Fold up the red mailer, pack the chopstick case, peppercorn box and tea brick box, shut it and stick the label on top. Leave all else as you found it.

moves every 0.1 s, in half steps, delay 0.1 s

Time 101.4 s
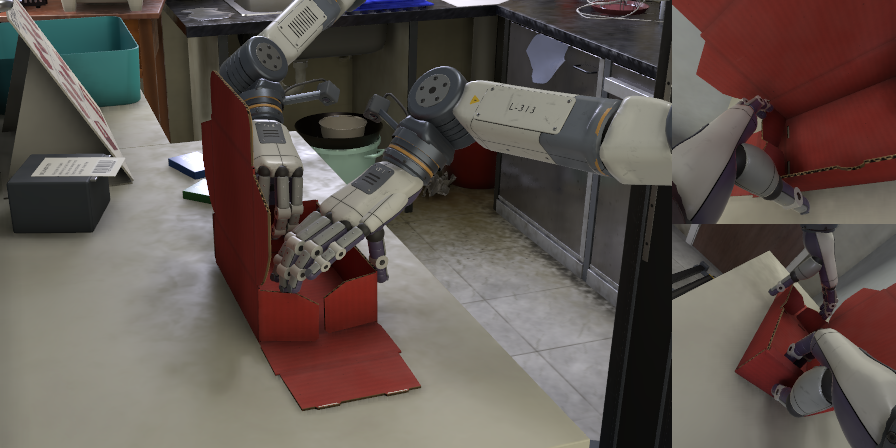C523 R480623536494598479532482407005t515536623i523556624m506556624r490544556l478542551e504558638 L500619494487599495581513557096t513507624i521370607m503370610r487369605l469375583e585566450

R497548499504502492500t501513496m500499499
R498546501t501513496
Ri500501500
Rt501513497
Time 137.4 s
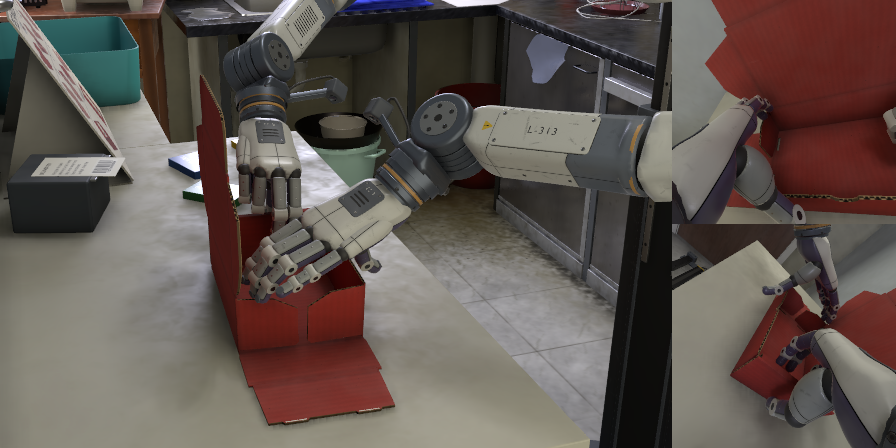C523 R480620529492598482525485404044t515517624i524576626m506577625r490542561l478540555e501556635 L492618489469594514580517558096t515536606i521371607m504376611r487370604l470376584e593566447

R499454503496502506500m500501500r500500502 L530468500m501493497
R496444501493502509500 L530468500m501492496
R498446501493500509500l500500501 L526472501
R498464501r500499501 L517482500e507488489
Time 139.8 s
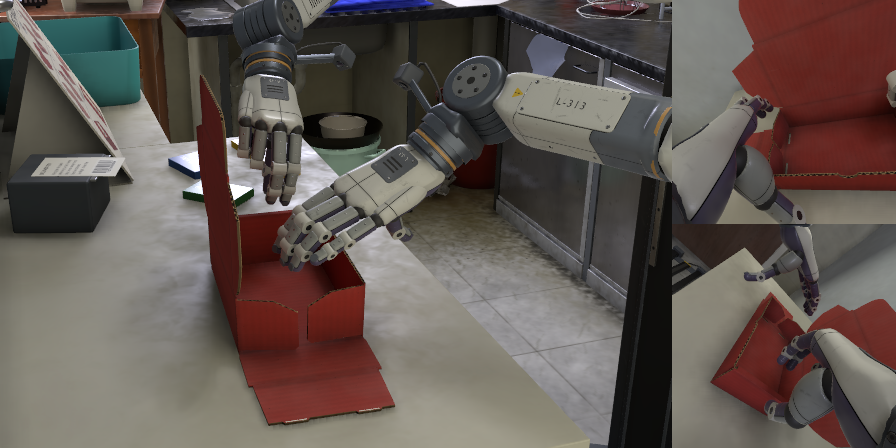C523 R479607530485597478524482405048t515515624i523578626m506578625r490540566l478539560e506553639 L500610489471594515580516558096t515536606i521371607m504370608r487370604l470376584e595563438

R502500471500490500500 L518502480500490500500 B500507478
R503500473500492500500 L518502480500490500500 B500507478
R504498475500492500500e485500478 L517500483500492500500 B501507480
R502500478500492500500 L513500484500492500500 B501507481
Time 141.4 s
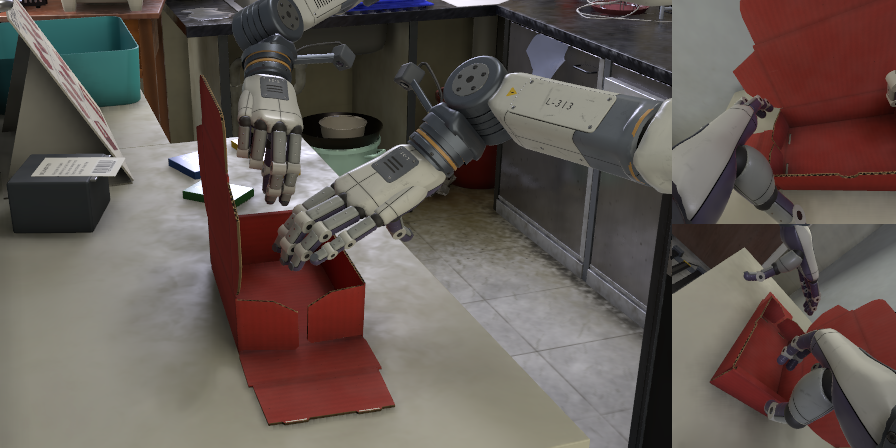C523 R479607530485597479524482404048t515515624i523578626m506578625r490540566l478539560e514555635 L501609489470594515580516558096t515536606i521371607m504370608r487370604l470376584e587562431

Lt500499501i499501502m500501501
Lt501495506i498506507m500515505r500510506l500501502
Lt501487512i496515513m500559501r500550510l502524518
Lt497481514i495519513m502577481r501582485l507565516
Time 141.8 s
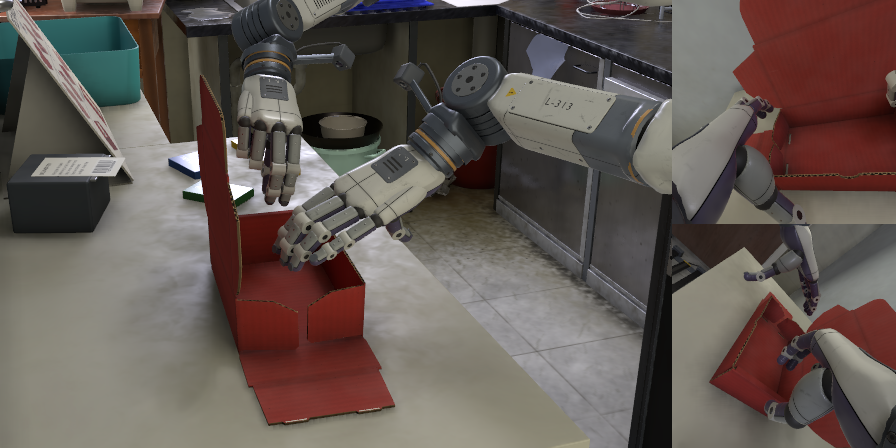C523 R479607530485597479524482404048t515515624i523578626m506578625r490540566l478539560e514555635 L500609489470594515580516558096t515535607i520372609m504373610r487371605l470376584e587562431

Lt501482511i496517510m503564465r502575461l509581485
Lt503488506i498511505m503532464r501541455l507559458
Lt501494503r501511476l503523461
Li500503501r501502490l500501483
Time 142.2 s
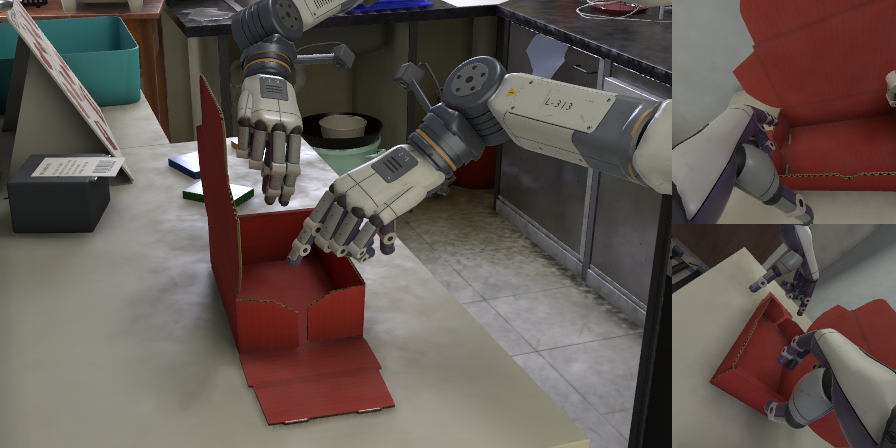C523 R479607530485597479524482404048t515515624i523578626m506578625r490540566l478539560e514555635 L500609489470594515580516558078t516515622i515392623m506453582r489458577l478459579e587562431

Lr501500496l500500496
Lr501500498l501500498
Lr500500498l501500498e514514510
Le534534524
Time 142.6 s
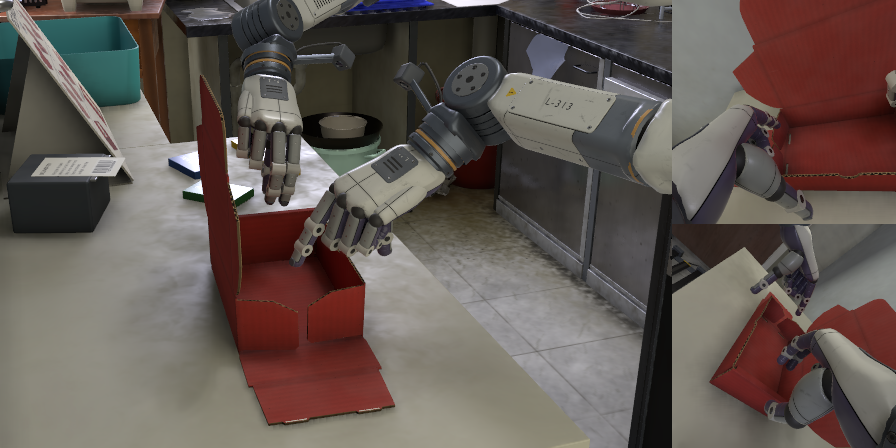C523 R479607530485597479524482404048t515515624i523578626m506578625r490540566l478539560e514555635 L500609489470594515580516558073t515513623i515394624m506457574r490460567l478461561e587562431

Ll500500499e548548538
Le551550545
Le552550553
Le552550560
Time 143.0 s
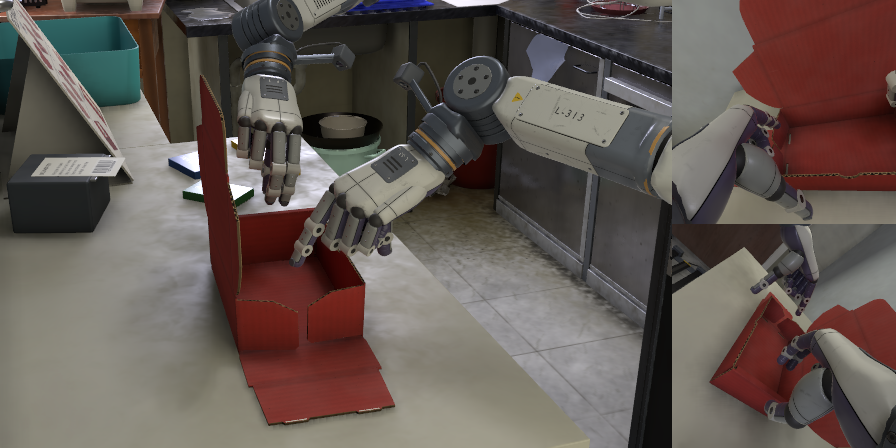C523 R479607530485597479524482404048t515515624i523578626m506578625r490540566l478539560e514555635 L500609489470594515580516558072t515513623i515394624m506457574r490460566l479461560e595569437

Le550548565
Le545544571
Le544542580
Le539534575
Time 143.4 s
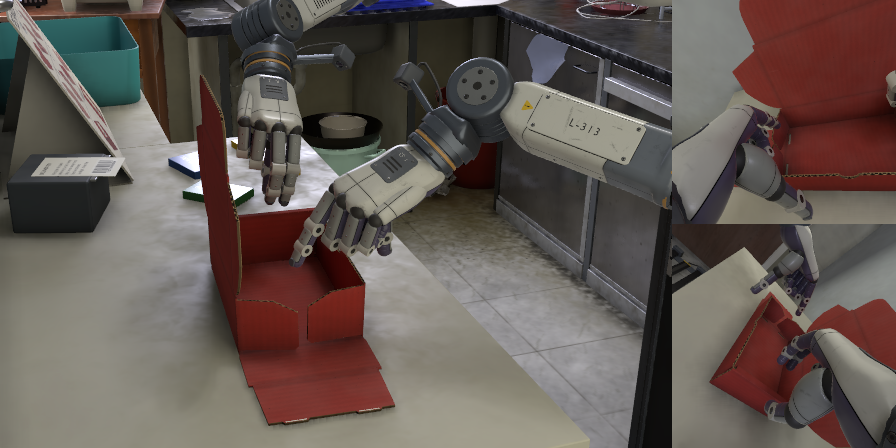C523 R479607530485597479524482404048t515515624i523578626m506578625r490540566l478539560e514555635 L500609489470594515580516558072t515513623i515394624m506457574r490460566l479461560e604579450

hold
hold
hold
hold
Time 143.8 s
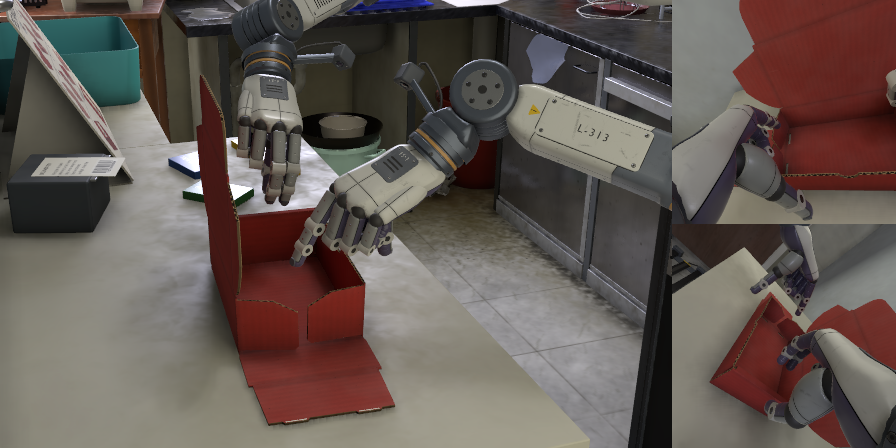C523 R479607530485597478524482404048t515515624i523578626m506578625r490540566l478539560e514555635 L500609489470594515580516558072t515513623i515394624m506457574r490460566l479461560e609583460

hold
R503498484502522489500 L489496470504514494500t500495502i500506502
R503496467506546476500 L478494440509530490500t500493502i500509502
R505496456509558471500 L469492417510538488500
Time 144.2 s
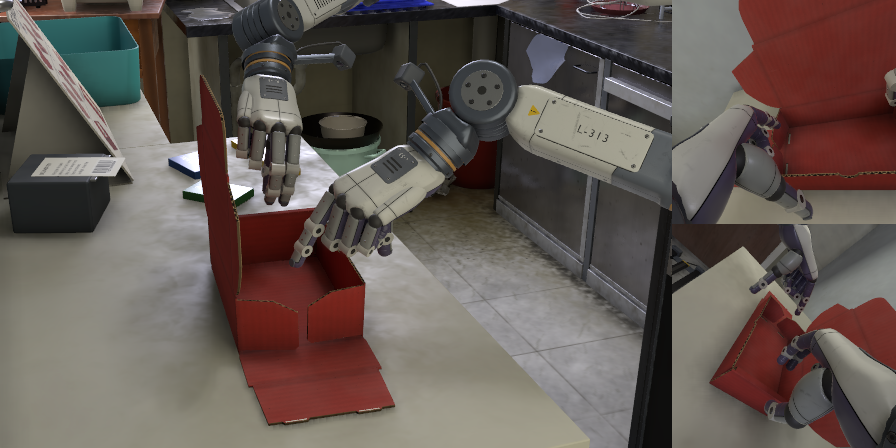C523 R479607530486597479523482404048t515515624i523578626m506578625r490540566l478539560e514555634 L500610489471594516580516558072t515513623i515395624m506457574r490460566l479461560e608582457

R504496454507560472500 L469492417512538487500t500495500
R504496458506560470500 L472492425511534490500t500498500i500502500
R503498463506560470500 L473496433512530491500t500491501i500510501m500500498r500500498l500500498
R504504464507556472500 L483514453511520494500t500498500i500503500m500500499r500499500l501500500
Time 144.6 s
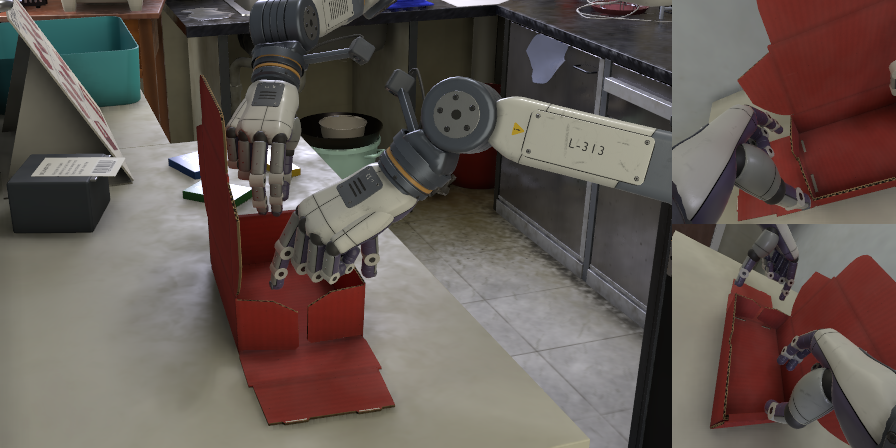C523 R481606522498599487481487403048t515515624i523578626m506578625r490540566l478539560e514559627 L495608474484595528593505537060t515504625i515404626m506457574r490460566l479461560e603570437

R503518467506550476500 L490530472510510498500t500491501i500508501m500500498r500500499l500500499
R501548474505536483500 L496544489509504501500t500503499i500494499m500500501r500500501l500500501
R499578485504520492500 L498546494507502502500r500500501
R500594494 L499548498507500502500
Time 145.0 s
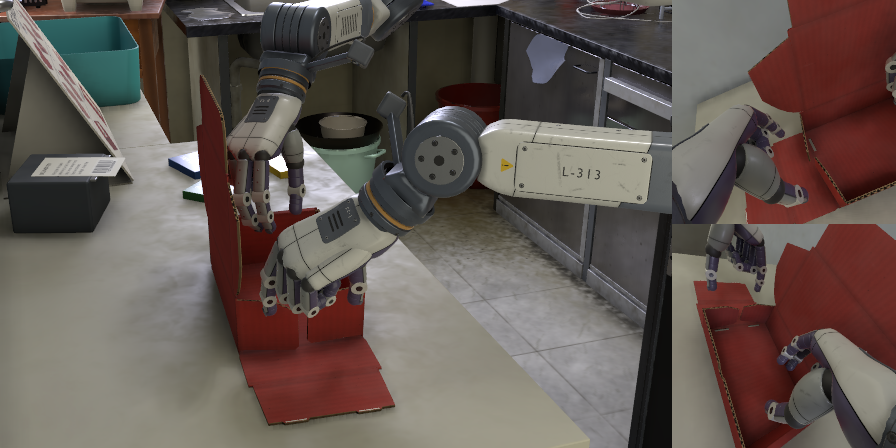C523 R482610514513599490444499417048t515515624i523578626m506578625r490540566l478539560e517565618 L492613466491593537597500525050t515498625i515411626m506457573r490460565l479461559e601565432

R499590498500502500500 L497546497507500502500
R500574500 L497530499
R500556500 L499512503503500501500
R503534501 L495506527
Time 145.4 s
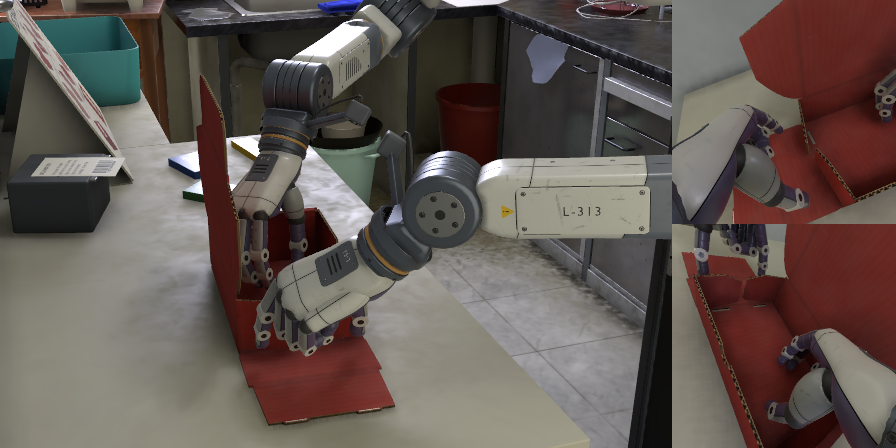C523 R482626514514598490441501419048t515515624i523578626m506578625r490540566l478539560e521570614 L492621466490591541597500524057t515502624i515404625m506457574r490460566l478461560e601567434

Rm500504502 L486510554
Rm500504502 L478512572497500499500
Rm500505503 L476508573
Rt501502501m500506503 L478506574493500498500
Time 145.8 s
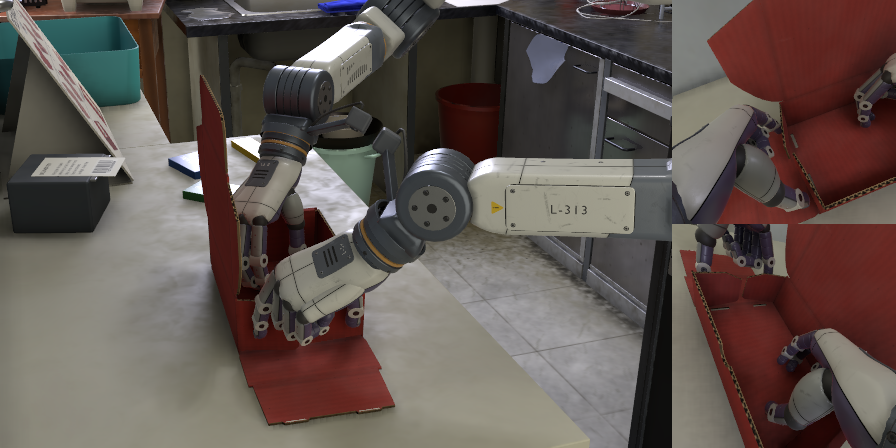C523 R481627513513599490441499419048t515514624i523578626m506575624r490540566l478539560e521570612 L490623475490591541597500524058t515503624i515404625m506457574r490460566l478461560e598571439

Rt501503501m500507503 L480506573492500496500
Rm500508503 L485504551t504501500
Rt501503501m500508504 L491502516497500499500t503502500i501498500
Rt501503501m500509504 L503498467500500500500
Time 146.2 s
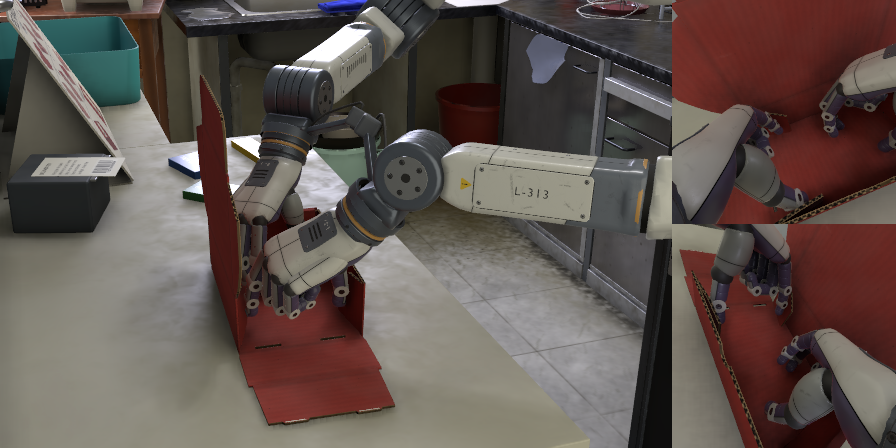C523 R481627513513599490441499419048t515514624i523578626m506575624r490540566l478539560e521570612 L487623488491593537597500525056t514502624i515405625m506457574r490460566l478461560e593577448

L512494429i500498500
Rm500510503 L517492408503500501500
Rm500511503 L515494413t499501500
Rt501503500 L507498444
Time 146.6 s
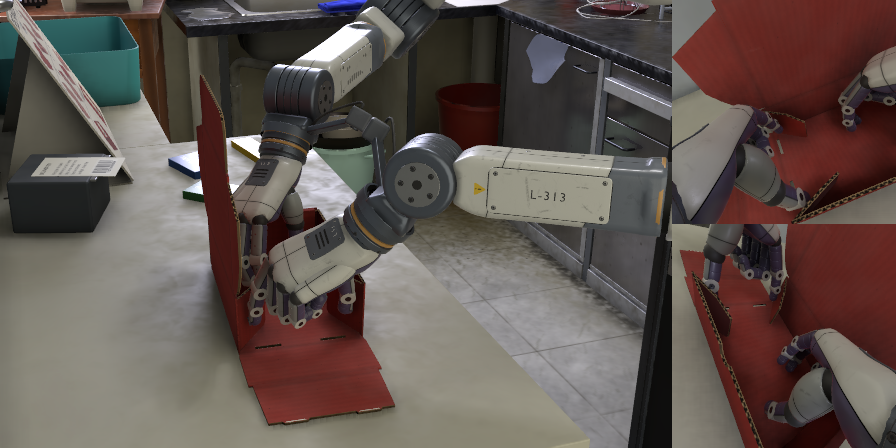C523 R481627513513599490441499419047t515515625i523578626m506575625r490540566l478539560e521570613 L490622477490592537597500525058t516503625i515403625m506457574r490460566l478461560e597573441

Rm500512504 L500500477502500499500t499500500i500501500
hold
Rm500513504 Lt499499500
Rm500514504
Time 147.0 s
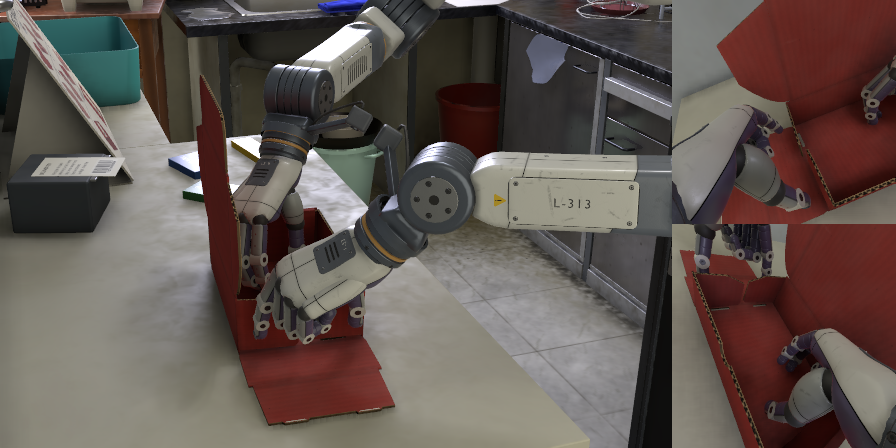C523 R481627513513599489441499419047t515515625i523578626m506576625r490540566l478539560e521570613 L491621470490592538597501525059t516503625i515404625m506457574r490460566l478461560e600570437

Rt501503499m500514503
Rm500515503 L495504498
L492506496
Rm500516504 L492508495
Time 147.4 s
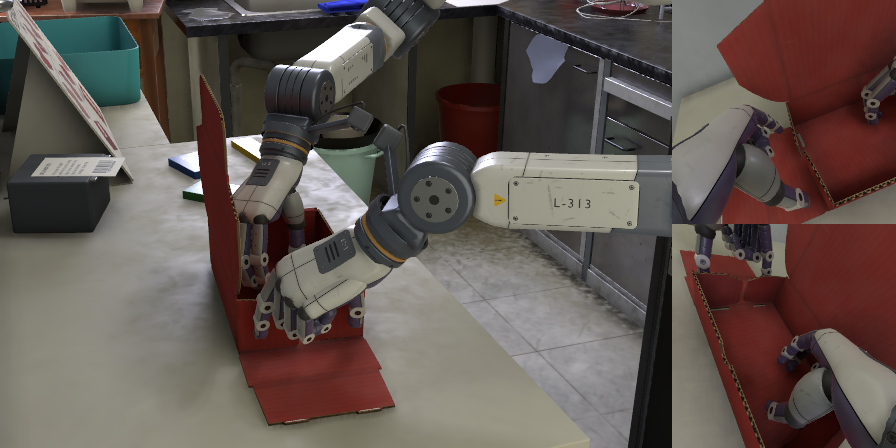C523 R481627513512599489441498419047t515515624i523578626m506576625r490540566l478539560e521570613 L491621470490592538597501525058t515502625i515404625m506457574r490460566l478461560e600570437

hold
Rm500516504
Rm500517504
Rt501503501
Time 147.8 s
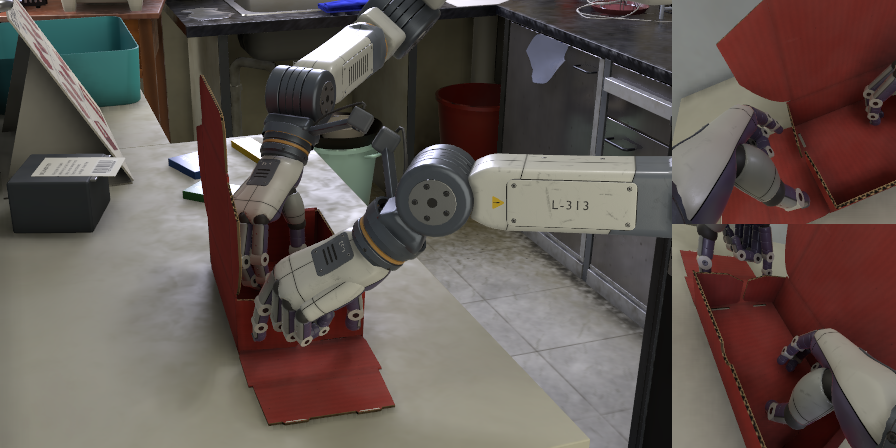C523 R481627513512599489441498419047t515515624i523578626m506576624r490540566l478539560e521571613 L491621470490592538597501524058t515502625i515404625m506457574r490460566l478461560e599570437

Rm500518504 L495504498500502500500t500496500i500505500
L496504484495518504500t501491497i500512491
L500504470489538510500t500489491i500512490
Rm500518503 L501504457487552516500t500488485i501511483
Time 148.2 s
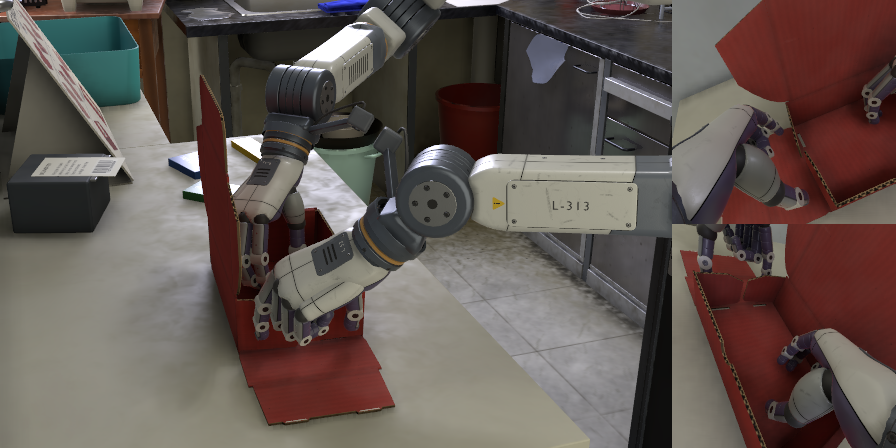C523 R482627513512599489441498419047t515516624i523578626m506577625r490540566l478539560e521571613 L491621470490592537598502520050t515498624i515410624m506457574r490460566l478461560e599568436

Rm500519503 L502504454487554516500t501489490i500503499
Rt502501500 L502504452487554516500t500489498i500510497m500500498r500500498l501500498
L503504456487554516500t500498495i500501496m500500501r500501500l501500500
Rm500520504 L501504457485554518500t500496496i501505496m500500499r500500499l500500499
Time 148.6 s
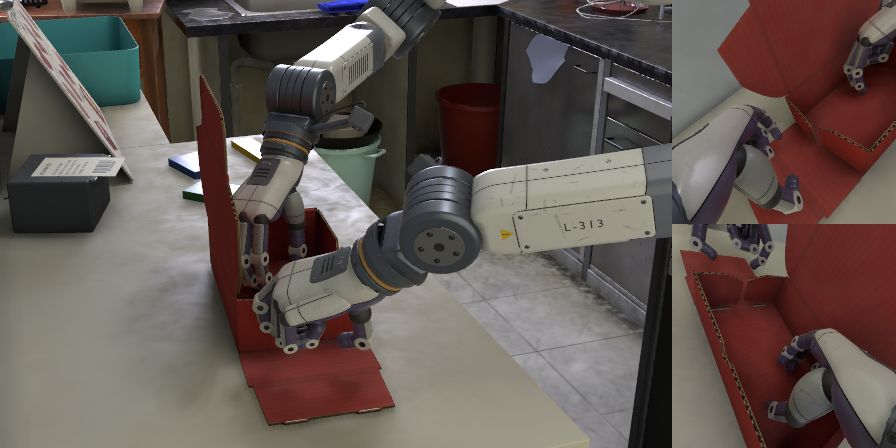C523 R482627513512599489441498419047t515516625i523578626m506577625r490540566l478539560e521570613 L493622461493595530598513483030t516484612i515421615m506456574r490460566l479461559e596558426

L501504457485554518500t500491494i501508497m500500497r500499498l500500498
L501502457485554518500t500503498i500498498m500500501r500499501l500500501
Rm500521503 L502504459487554516500t500500499i500500497m500500501r500500501l500500501
L502510465486556514500t500508499i499493498m500500503
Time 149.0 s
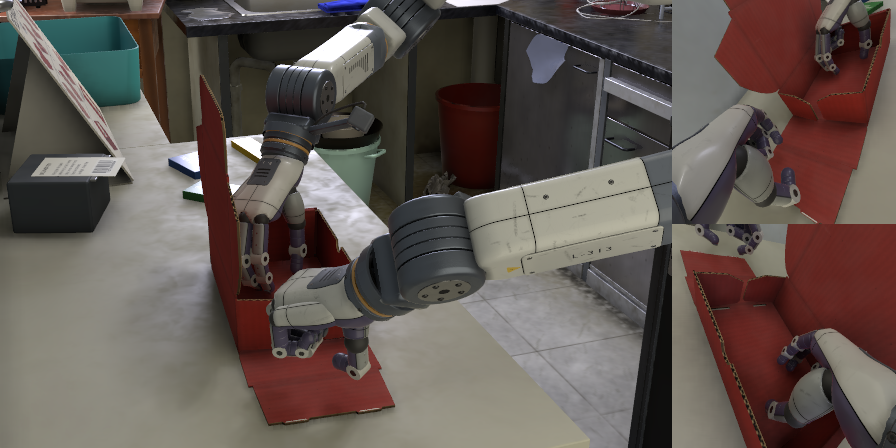C523 R482627513512599489441498419047t515516624i523578626m506577625r490540566l478539560e521571613 L494622453491597523583520448020t516477607i517429609m506457572r490459564l479461558e594557425

Rt502500500 L500518470486556509500t500504500m500500501
Rm499521503 L498532477486558503500
Rm499522503 L495542487486556497500t500501500
L493532494489538493500i500499500
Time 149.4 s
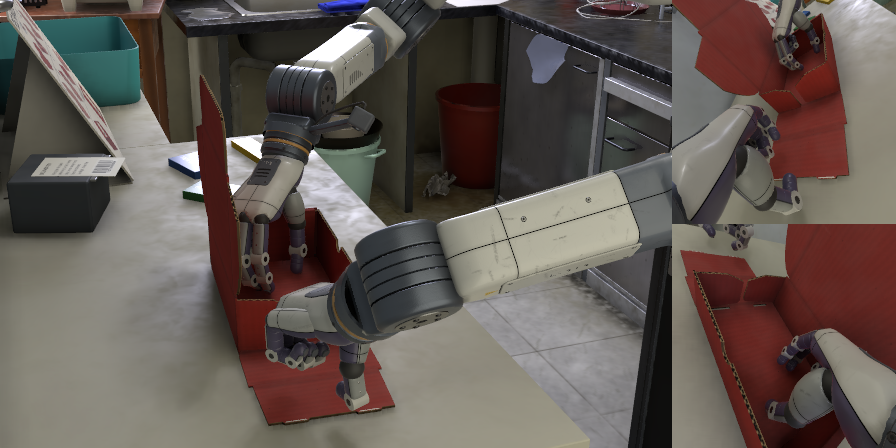C523 R482627513512599489441498419047t515516624i523578626m506577625r490540566l478539560e521571613 L496624447491598517555519419030t516484607i516422607m506457574r490460566l478461559e585558428

L495516498
Rt502500501m500522503 L497506497499504498500
hold
hold
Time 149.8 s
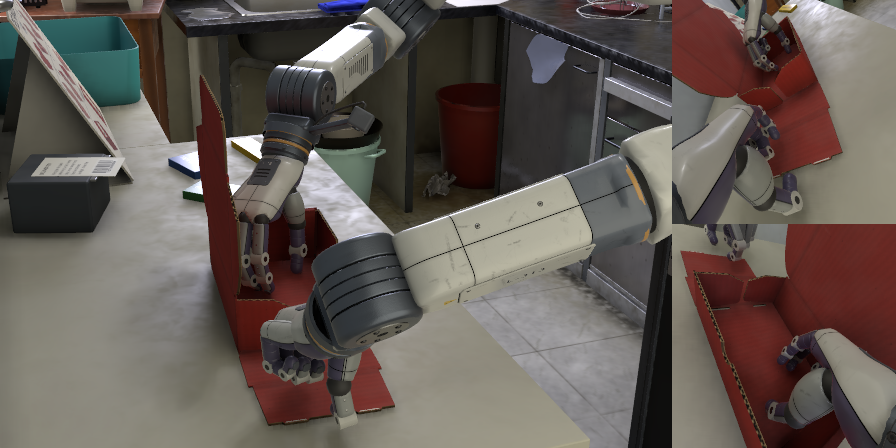C523 R482627513512599489441498419047t515516624i523578626m506578625r490540566l478539560e521571613 L496628446496599513541514410031t516484607i516422607m506457574r490460566l478461559e578558430

hold
Rt502499500
L495506498
Rm500518503 L495522504495498498500
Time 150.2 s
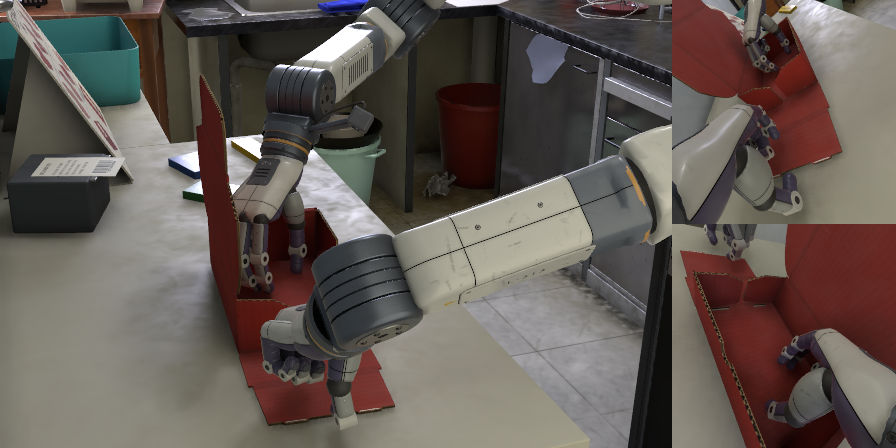C523 R481627513512599489441498419049t515516625i523578626m506580625r490540566l478539560e521571613 L496628446496599514541514410031t516484607i516421607m506457574r490460566l478461559e578558430

L493536511492498496500
L493534515
Rm500517504 L492518514
L494510513
